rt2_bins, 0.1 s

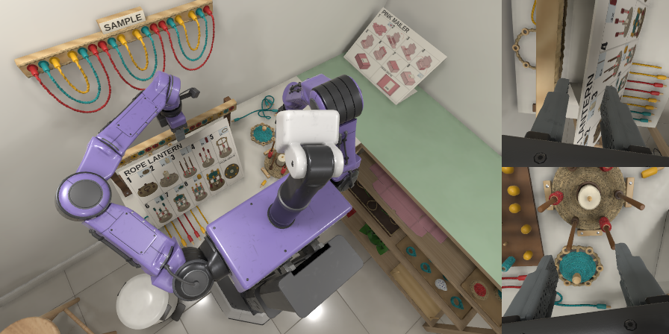R 348 -307 212, 0 0 -100, -15 99 0, 61. L 490 68 322, 0 0 -100, -100 4 0, 35. Base. Camera -23 215 1096, 32 -32 -89, -57 -81 9

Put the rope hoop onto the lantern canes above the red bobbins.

0 128 128 128 128 128 128 90 128 127 128 128 128 128 160 130 128 129
